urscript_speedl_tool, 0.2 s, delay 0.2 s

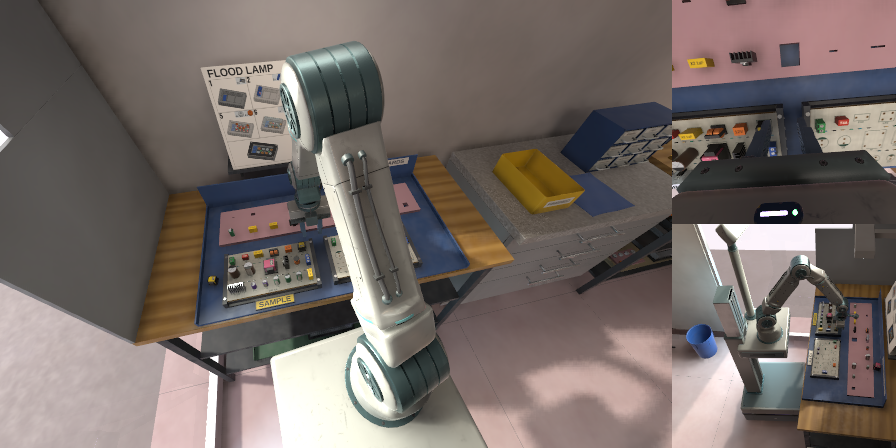R -74 644 495, 0 100 -1, 97 0 22, 36. Base. Head -18 51. Camera 1531, 0 78 63, 100 0 0

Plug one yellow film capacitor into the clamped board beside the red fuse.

speedl(in_tool([0.152, -0.193, 0.017, 0.00, 0.00, 0.00]), a=5)
rq_move(170)
set_base([0.000, 0.000, 0.00])
set_head([0.00, 0.00])
